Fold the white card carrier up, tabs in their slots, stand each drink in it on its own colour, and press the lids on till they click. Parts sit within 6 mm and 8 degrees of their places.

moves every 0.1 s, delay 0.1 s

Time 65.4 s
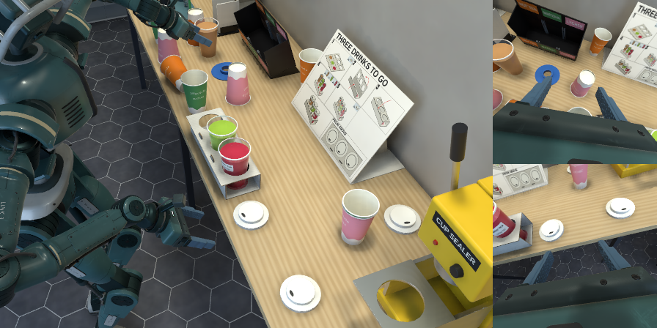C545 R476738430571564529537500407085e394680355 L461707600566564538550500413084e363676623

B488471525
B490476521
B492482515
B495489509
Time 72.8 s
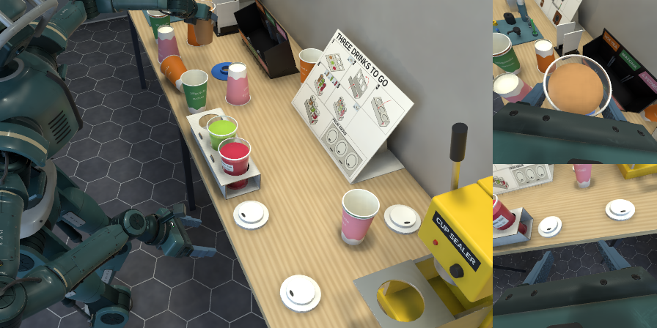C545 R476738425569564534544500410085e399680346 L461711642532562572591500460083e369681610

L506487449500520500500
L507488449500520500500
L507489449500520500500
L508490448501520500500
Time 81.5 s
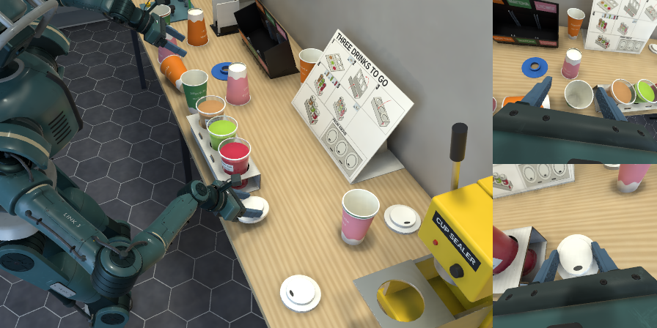C545 R505751466568562539549500413061e439698377 L449710592576564512516500401084e336670607

R498443504
R494444509500499500500e506472499
R488450518500498500500e509474505
R482456529500498500500
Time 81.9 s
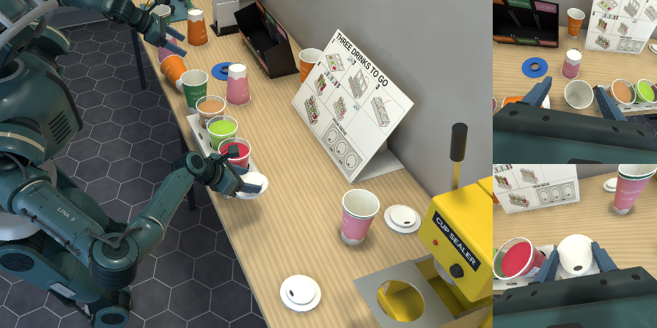C545 R502728470568562539550500414061e441687377 L449709592576564512516500401084e336670607

R476465539500497500500
R473473544500497500500
R471481546500497500500
R469487549500497500500e519493542
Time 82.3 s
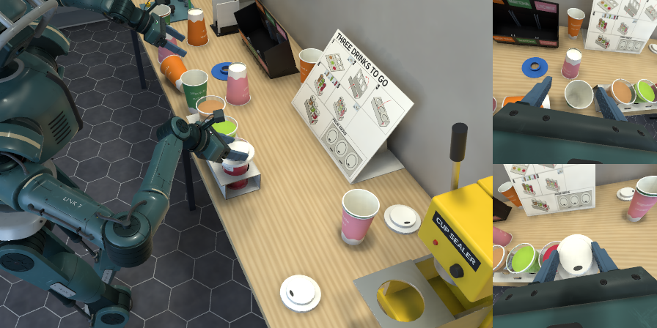C545 R492716486566562542554500416061e448684388 L449709592576564512516500401084e336670607

R468492550500497500500
R468496550
R468500549501498500500
R468503549501497500500
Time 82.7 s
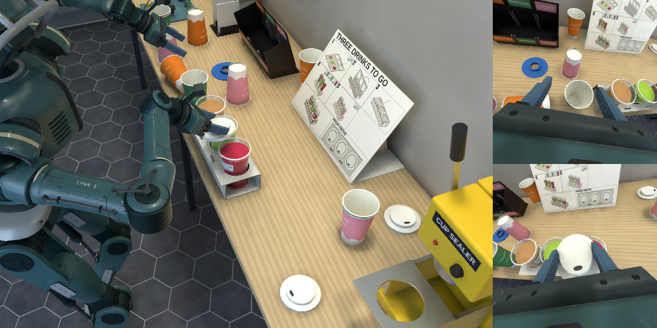C545 R478714507565562544556500417061e454684408 L449709592576564512516500401084e336670607

R468507549500497500500e504504551
R468510549500497500500e500503554
R469513548500497500500e497504550
R471515545500497501500e493509548
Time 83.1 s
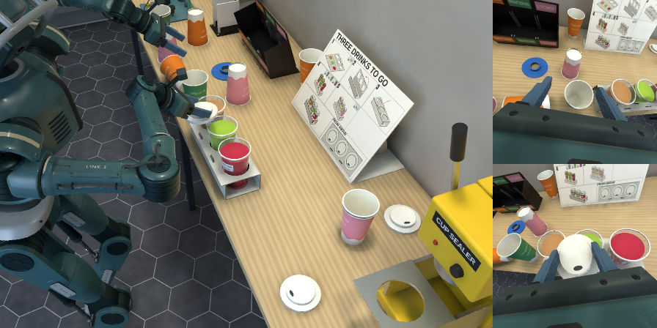C545 R465718527563562547560500420061e455685429 L449710592576564512516500401084e336670607

R476515537500497500500e492510538
R482513527e492508529
R490507514
R496502505
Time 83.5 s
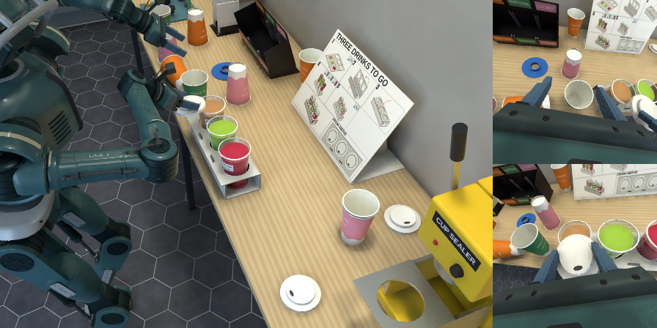C545 R457723539562562548562500421061e452688442 L449709592576564512516500401084e336670607

hold
hold
hold
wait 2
R513502507
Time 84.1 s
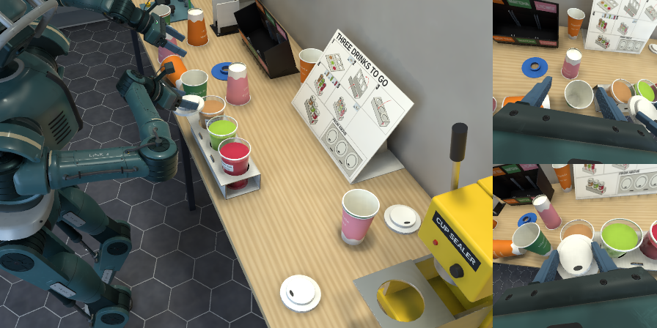C545 R457723539562562548562500421061e452688442 L449710592576564512516500401084e336670607

R526504516
R534506521
R533507521
R525510516
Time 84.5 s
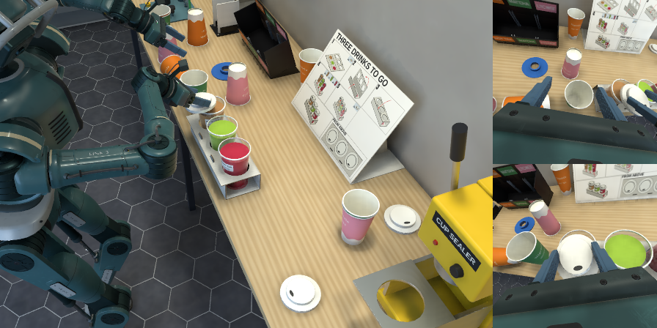C545 R469725546562562548562500421061e450689446 L449710592576564512516500401084e336670607

R515513510
R507510504
R502504501500500500513
hold
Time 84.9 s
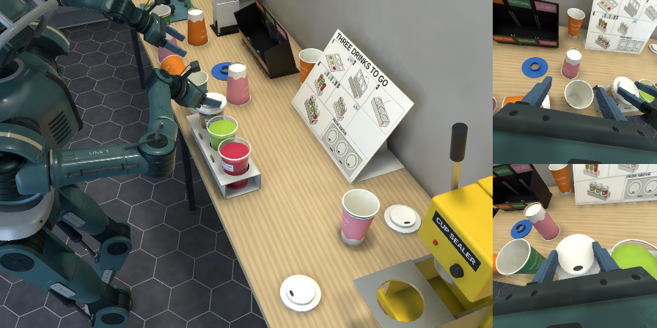C545 R473728549562562549562500421065e449691448 L449709592576564512516500401084e336670607

hold
hold
hold
hold
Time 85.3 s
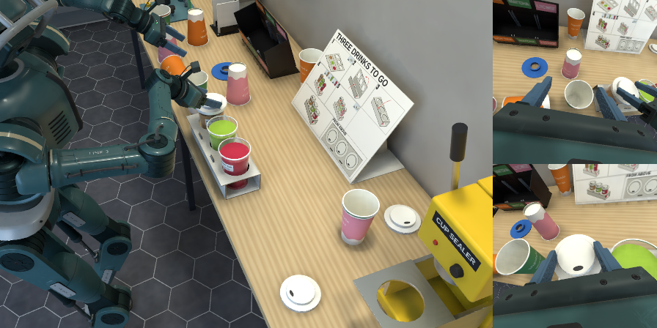C545 R473729549562562548562500421076e449691448 L449710592576564512516500401084e336670607

hold
R500503501
R500508501
R499511500
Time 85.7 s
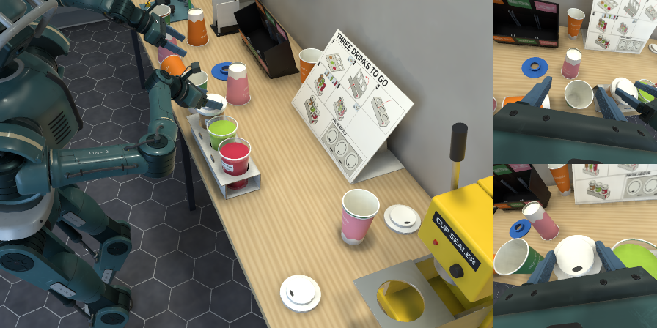C545 R473730549562562548562500421076e449692448 L449709592576564512516500401084e336670607

R499512499500500500500
hold
hold
hold
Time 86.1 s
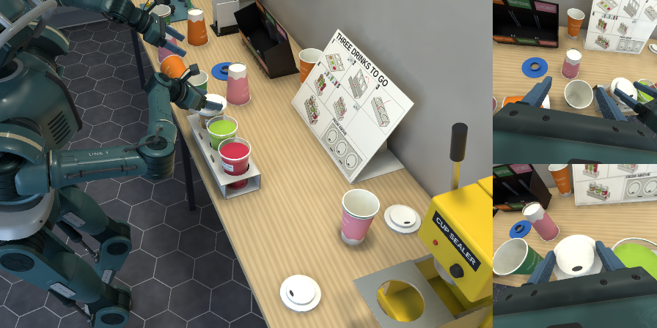C545 R473730549563560549562499421076e449692448 L449709592576564512516500401084e336670607

R500498500499500502503
R500485497499500503504
R505472485499501502500
R510468469499504501500e511479476
R515474456500505500500
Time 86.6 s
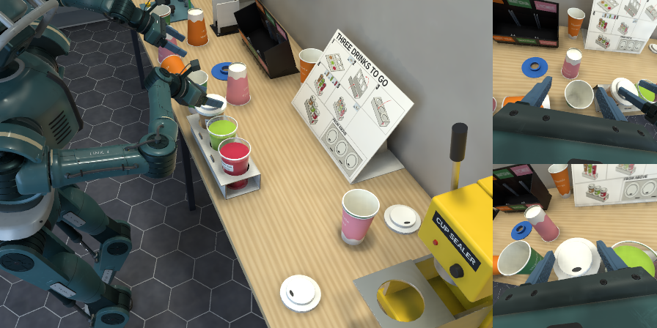C545 R473725547562562548561500421080e450689445 L449710592576564512516500401084e336670607

R517482450500506500500
R518491447500506500500
R518496445500507500500
R518501444500507500500e501500453
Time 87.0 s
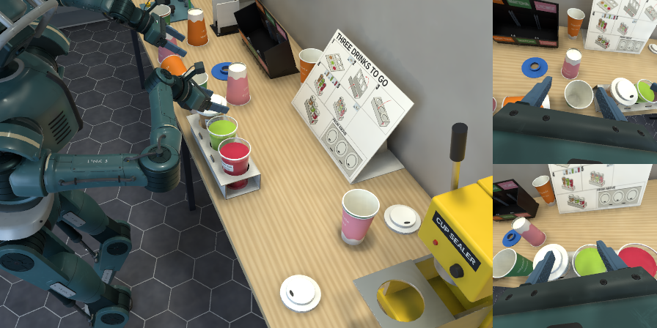C545 R481717524566562542554500416080e455685424 L449709592576564512516500401084e336670607

R518504444500506500500e498499451 Le501503500
R518507444500506500500e495499451
R518508445499506500500
R518509445499507500500
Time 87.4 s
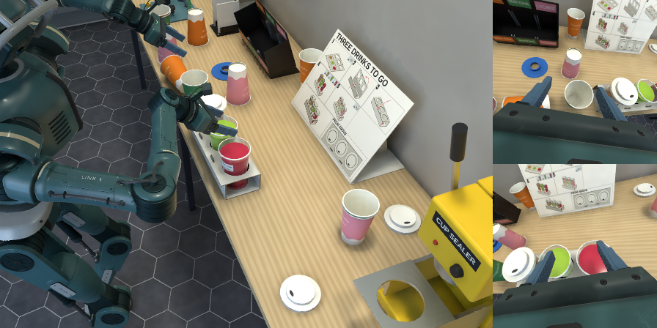C545 R489719501570562536546500411080e453685403 L449710592576564512516500401084e336671607

R517511446500507500503
R517512446500506501500
R518512446500506500500e481501459
R518513446500506500500e480498463
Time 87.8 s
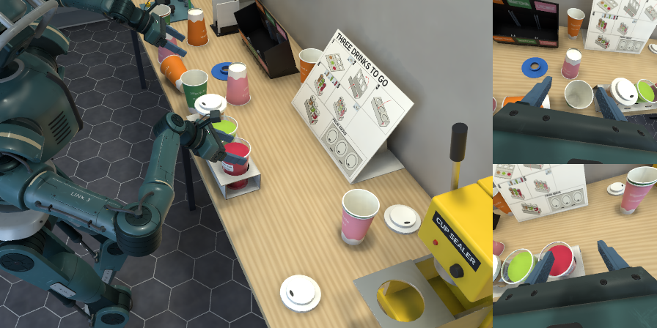C545 R496723479572562530538500407083e446687385 L449709592576564512516500401084e336671607

R517515446500506500500
R518515446500506500500
R518516446499506500500
R518516448499507500500
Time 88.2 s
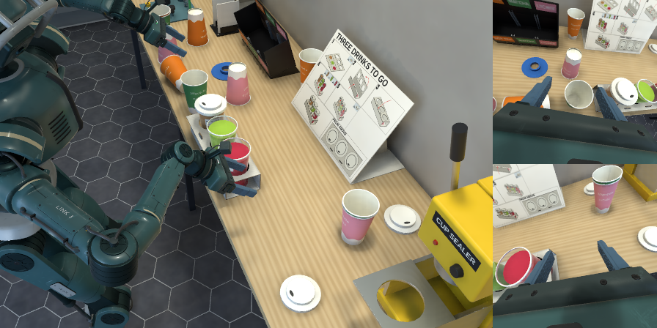C545 R504729457575562523530500404083e437687371 L449710592576564512516500401084e336671607

R518516448500507500500e479498477
R519517448500506500500
R519517448500506500500
R519519448500506500500
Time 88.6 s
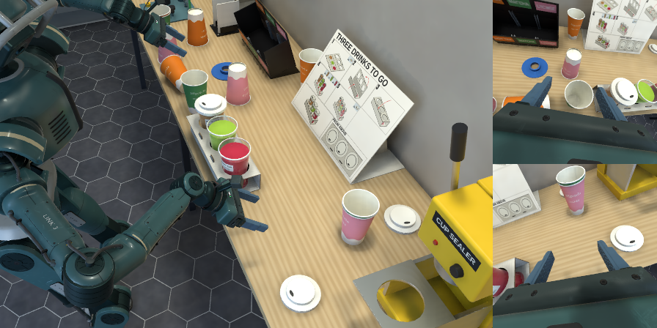C545 R511736435576563516521500402083e428687363 L449709592576564512516500401084e336670608

R520519449500506500500
R522520450500506500500
R522520454500506500500e496501497
R518518462500505500500
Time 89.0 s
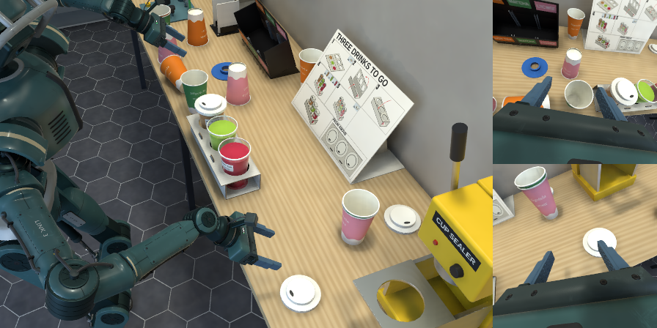C545 R520744414577563510512500401083e424689359 L449709592576564512516500401084e336671607

R515513472500504500500
R508507486
R503502496
hold
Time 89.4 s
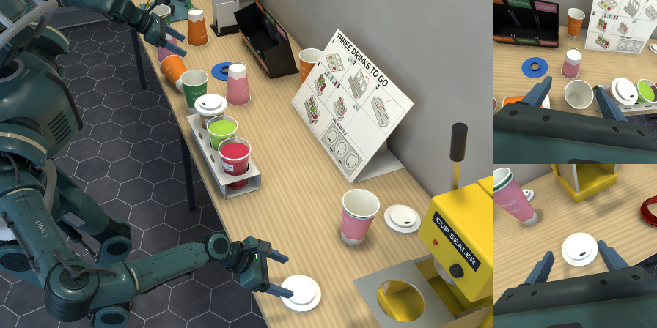C545 R526749405578563507508501400083e424689360 L449710592576564512516500401084e336671608

hold
hold
R507507500
R515515500
R520521500
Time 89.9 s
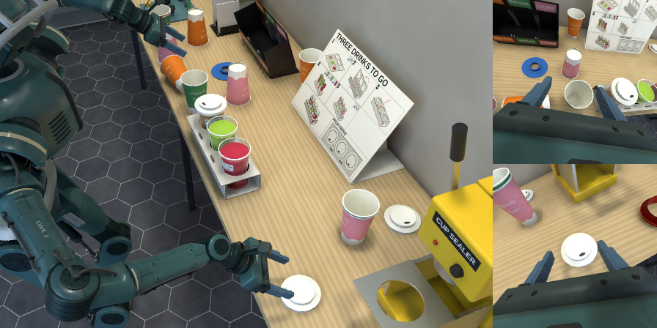C545 R526750405578563506508500400083e425690360 L449709592576564512516500401084e336671608

R520522500499500500497
R515519500
R510517500500500500500
R505515499e507505508
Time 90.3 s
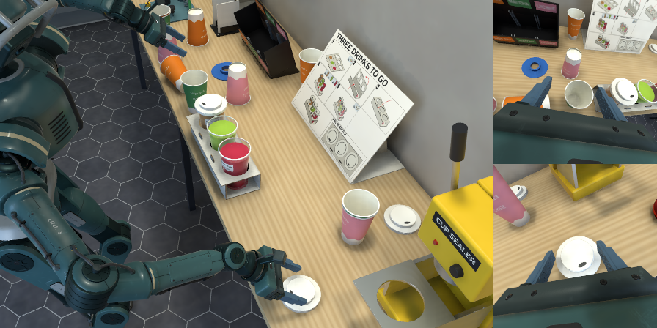C545 R535759405577563506508500400080e432695368 L449710592576564512516500401084e336671608

R503512500
R502506500
hold
hold
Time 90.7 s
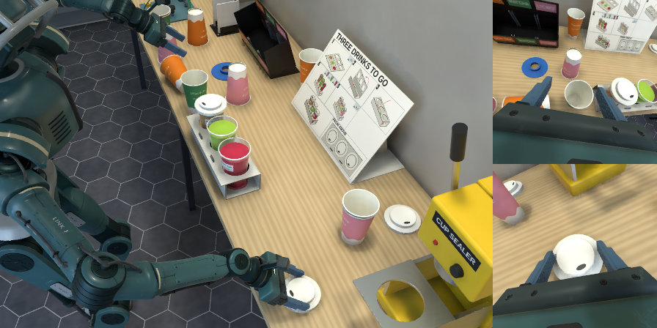C545 R536763405578563506508500400080e433696369 L449710592576564512516500401084e336671608

hold
R500501500500501500479
hold
hold
hold
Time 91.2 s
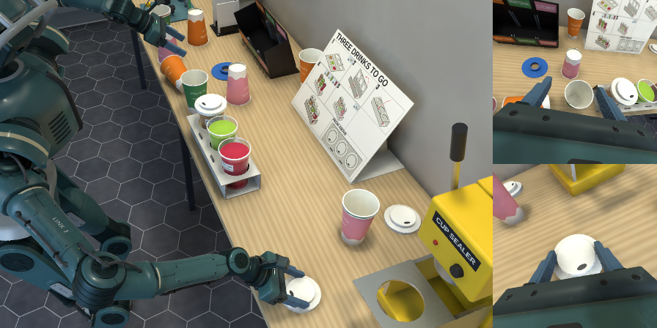C545 R536763405578563505507500400069e433696369 L449709592576564512516500401084e336671608

hold
R500501500
hold
hold
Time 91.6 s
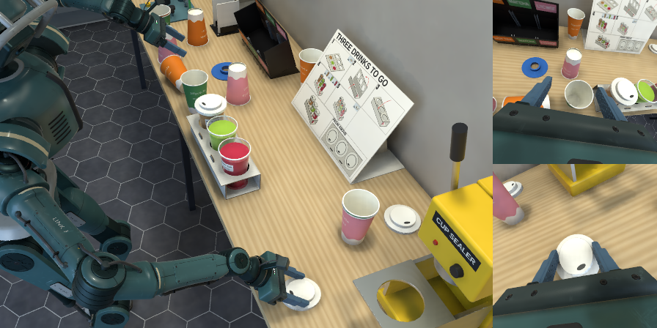C545 R536763405578563506507500400062e433696369 L449710592576564512516500401084e336671608

hold
R498486503500499500497
R495471508
R489462520500497500500
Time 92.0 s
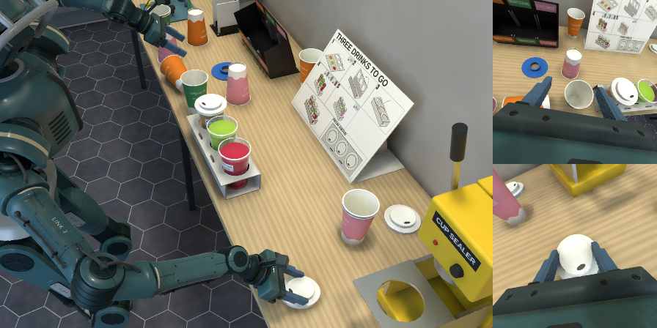C545 R535757406578563506508500400061e432694367 L449710592576564512516500401084e336671608

R481464532500495501500
R477467539500495500500e497487494
R475471542500495500500e500487497
R474475544500495500500
